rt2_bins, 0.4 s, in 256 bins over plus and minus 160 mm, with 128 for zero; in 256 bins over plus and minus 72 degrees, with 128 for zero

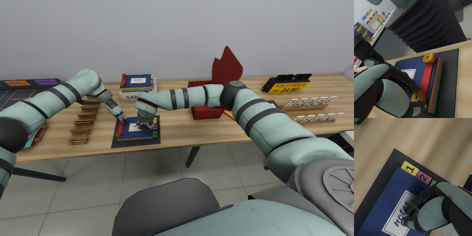R 462 63 52, 33 71 -62, -27 -56 -78, 5, tips 13 31 105, 18 48 105, 3 48 107. L 519 150 50, 0 0 -100, 74 67 0, 17, tips 15 -25 104, 18 -54 105, 3 -53 105. Base. Camera 139 -20 545, 54 -17 -82, -25 -97 4

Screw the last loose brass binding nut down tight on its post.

0 128 128 128 128 128 128 195 128 128 128 128 128 128 128 128 127 128 128 127 129 128 160 192 130 144 133 128 118 131 127 122 130 128 128 128
